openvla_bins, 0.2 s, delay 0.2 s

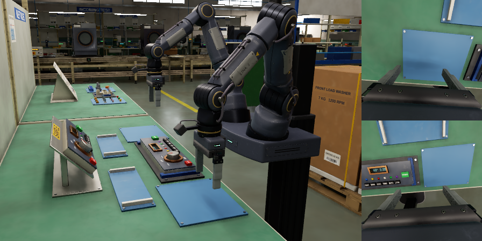R -119 -87 1535, -1 97 24, -32 -23 92, 110. L 75 155 948, -1 97 24, -33 -23 92, 110. Base. Camera 1302, 1 -97 -24

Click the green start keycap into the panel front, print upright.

done
